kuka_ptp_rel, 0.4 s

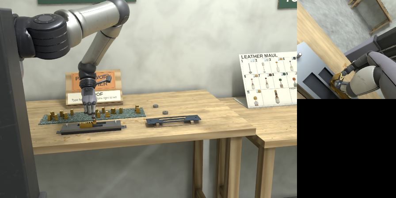R joints 113 44 28 102 -55 -71 -149, 352 -238 55, 5 -1 -100, -100 1 -5, 5, tips 13 26 104, 13 49 106, 5 38 53, -8 36 47. Torso joints 836. Base. Camera -750 -312 435, 95 -12 -28, -14 -99 -3

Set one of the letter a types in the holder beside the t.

PTP_REL {A1 -0.85, A2 -0.30, A3 -0.28, A4 0.20, A5 -1.06, A6 1.79, A7 0.18}
GRIP(0.0)
